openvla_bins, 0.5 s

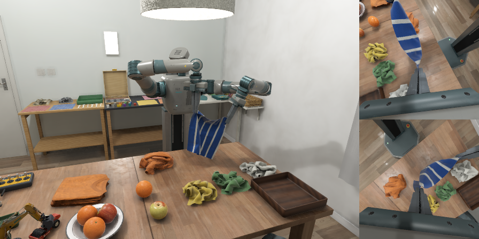R 90 -54 1287, 0 95 31, 89 14 -44, 2. L 297 11 1370, -39 88 28, -5 -33 94, 2. Base. Camera 712, 0 -95 -32

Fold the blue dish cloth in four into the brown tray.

117 147 114 129 186 148 1 133 116 112 131 118 92 0 128 128 128
